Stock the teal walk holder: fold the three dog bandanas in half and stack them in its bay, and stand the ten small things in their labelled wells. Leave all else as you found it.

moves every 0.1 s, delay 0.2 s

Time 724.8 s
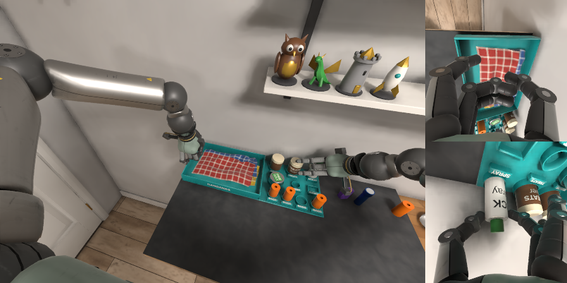C545 R609644360491577564401500486035t500473645i523586642m500526646r477581644e641566246 L486636368510595530529469590000t500522637i523468646m500520610r477520610e415538325

Ri500513491m500505500r500513491
Rt500497500i500512491r500512492
Rt500499500i500508494r500509493
Rr500508493
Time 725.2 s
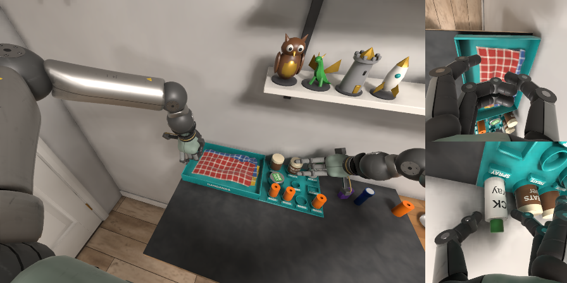C545 R609644360491577564401500486047t500467645i523594636m500532646r477591639e641566246 L486636368510595530529469590000t500522637i523468646m500520610r477520610e415538325

Ri500503497
hold
Rr500502498
hold
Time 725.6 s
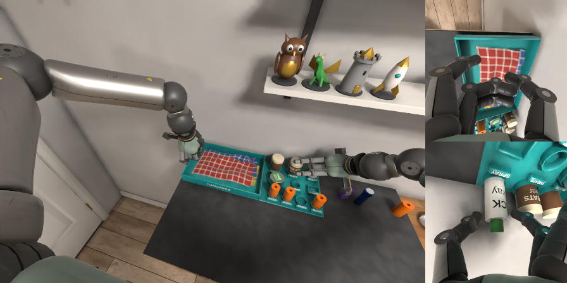C545 R609644360491577564401500486048t500466645i523601630m500532646r477598633e641566246 L486636368510595530529469590000t500522637i523468646m500520610r477520610e415538324

hold
R500494498500499500500r500503498
R500486497
R500479494r500504497
R501476489r500505496
